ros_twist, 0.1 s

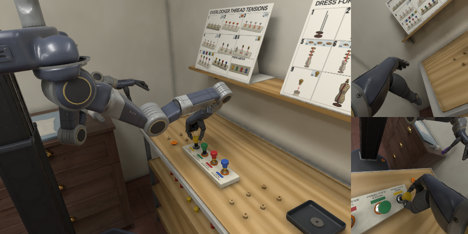R 521 -37 86, 1 1 -100, -67 74 0, 12, tips 16 27 124, 16 64 125, 7 45 63, -10 43 56, -22 42 51. L 399 351 201, 50 0 -87, -87 0 -50, 96, tips 15 12 123, 21 -106 124, 4 -106 125, -13 -107 122, -28 -104 102. Base. Camera 93 -819 589, 36 84 -41, 90 -43 -8

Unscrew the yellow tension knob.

right_twist: {linear: {x: 0.001, y: -0.007, z: -0.004}, angular: {x: -0.04, y: 0.01, z: -0.08}}
right_gripper: {position: 0.000}
right_thumb: {thumb_x: -0.002, thumb_y: -0.045, thumb_z: 0.014}
right_index: {index_x: -0.011, index_y: 0.046, index_z: 0.016}
right_middle: {middle_x: 0.000, middle_y: 0.000, middle_z: 0.000}
right_ring: {ring_x: 0.000, ring_y: 0.000, ring_z: 0.000}
right_little: {little_x: 0.000, little_y: 0.000, little_z: 0.000}
left_twist: {linear: {x: 0.000, y: 0.000, z: 0.000}, angular: {x: 0.00, y: 0.00, z: 0.00}}
left_gripper: {position: 0.096}
left_thumb: {thumb_x: 0.000, thumb_y: 0.000, thumb_z: 0.000}
left_index: {index_x: 0.000, index_y: 0.000, index_z: 0.000}
left_middle: {middle_x: 0.000, middle_y: 0.000, middle_z: 0.000}
left_ring: {ring_x: 0.000, ring_y: 0.000, ring_z: 0.000}
left_little: {little_x: 0.000, little_y: 0.000, little_z: 0.000}
cmd_vel: {linear: {x: 0.000, y: 0.000}, angular: {z: 0.00}}
